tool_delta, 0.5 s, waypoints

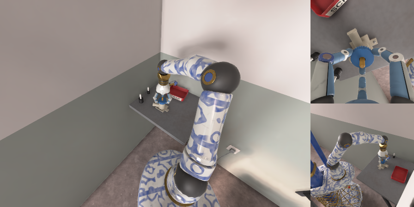R 50 558 536, 1 100 1, -9 1 -100, 52, tips 0 -34 146, 29 17 146, -30 17 146. Base. Head -12 48. Camera 1437, 0 74 67, 100 0 0

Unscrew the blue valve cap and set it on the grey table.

R500500495500500457485t500522492i474484488m527486488 B500500500 E500499
